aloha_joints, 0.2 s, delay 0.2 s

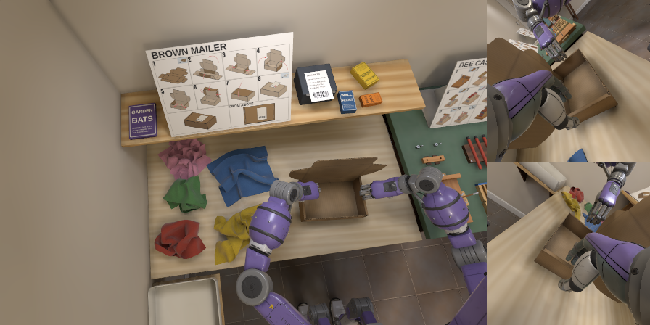R joints 74 27 -32 85 74 -88 -54, 547 -109 98, 4 0 -100, 8 100 0, 46, tips 15 17 124, 21 78 126, 4 78 127, -13 76 122. L joints 100 45 -72 79 104 -66 -65, 579 160 121, 14 1 -99, -3 100 0, 44, tips 15 -17 124, 20 -77 125, 4 -76 125, -13 -77 122. Torso joints 390. Base. Camera 376 407 1216, 32 -3 -95, -13 -99 -1
[1.737, 0.778, -1.254, 1.375, 1.819, -1.149, -1.131, 0.46, 0.015, -0.017, 0.124, 0.020, -0.077, 0.125, 0.004, -0.076, 0.125, -0.013, -0.077, 0.122, 1.297, 0.479, -0.562, 1.479, 1.293, -1.540, -0.938, 0.48, 0.015, 0.017, 0.124, 0.021, 0.078, 0.126, 0.004, 0.078, 0.127, -0.013, 0.076, 0.122, 0.390, 0.000, 0.000, 0.000]

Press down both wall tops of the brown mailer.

[1.736, 0.779, -1.254, 1.375, 1.819, -1.148, -1.132, 0.46, 0.015, -0.018, 0.124, 0.020, -0.077, 0.125, 0.004, -0.076, 0.125, -0.013, -0.076, 0.122, 1.306, 0.462, -0.574, 1.585, 1.176, -1.478, -0.794, 0.46, 0.015, 0.018, 0.124, 0.021, 0.076, 0.125, 0.004, 0.077, 0.126, -0.013, 0.076, 0.122, 0.390, 0.000, 0.000, 0.000]
